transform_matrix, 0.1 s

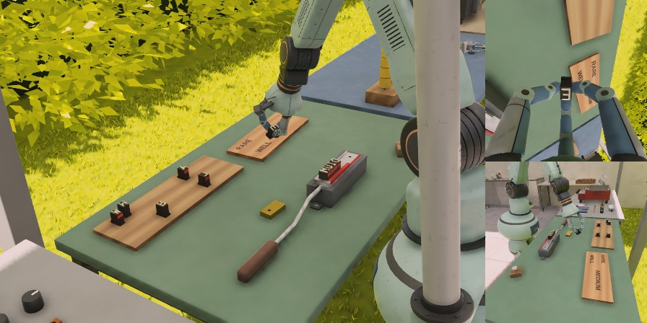R 461 -221 134, 39 -18 -90, 64 -65 41, 16, tips 0 -17 146, 14 8 146, -13 7 145. Base. Camera -230 879 745, 52 -71 -48, -82 -56 -5
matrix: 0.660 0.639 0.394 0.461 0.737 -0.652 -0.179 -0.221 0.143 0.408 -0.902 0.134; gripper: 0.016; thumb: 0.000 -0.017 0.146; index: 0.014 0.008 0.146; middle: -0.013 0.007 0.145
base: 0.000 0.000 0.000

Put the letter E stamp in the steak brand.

matrix: 0.822 0.435 0.367 0.426 0.526 -0.827 -0.198 -0.236 0.217 0.356 -0.909 0.134; gripper: 0.001; thumb: 0.000 -0.005 0.141; index: 0.000 -0.002 0.138; middle: -0.001 0.001 0.139
